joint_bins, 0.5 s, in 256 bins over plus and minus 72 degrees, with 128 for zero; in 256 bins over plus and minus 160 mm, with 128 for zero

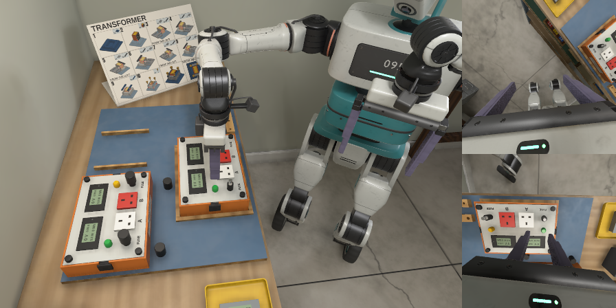R joints 87 52 -74 86 -93 103 -84, 512 -329 148, 0 0 -100, 89 46 0, 48. L joints 119 13 -92 80 -62 99 -111, 439 22 293, 0 0 -100, 0 -100 0, 128. Torso joints 320. Base. Camera 1001 -63 771, -63 -29 -72, -45 89 4

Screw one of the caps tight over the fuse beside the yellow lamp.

123 133 126 99 122 119 66 96 128 128 128 128 128 128 128 255 128 128 128 128
